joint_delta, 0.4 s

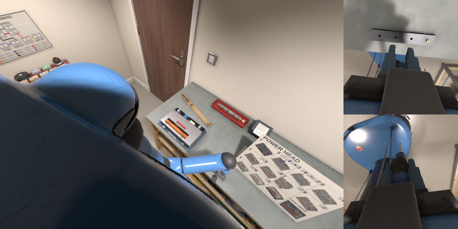R joints 4 -42 108 0 -66 1, 140 -220 797, 0 0 -100, -9 -100 0, 30. L joints -41 4 93 -2 -94 36, 386 -40 902, 7 -1 -100, -9 -100 0, 22. Torso joints 813. Base. Head 44 56. Camera 82 49 1728, 40 39 -83, 70 -72 0

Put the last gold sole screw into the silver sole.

R489499501500500512470 L454601347526520588500 B500500500
